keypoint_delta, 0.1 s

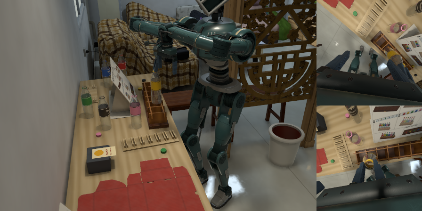R -43 645 1621, -29 95 -6, -19 0 98, 25. L 22 591 1475, 0 100 0, -62 0 78, 110. Base. Camera 971, -2 48 88, 100 4 0

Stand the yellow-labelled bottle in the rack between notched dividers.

R497502500500501505502501496 L500500500 B500500500
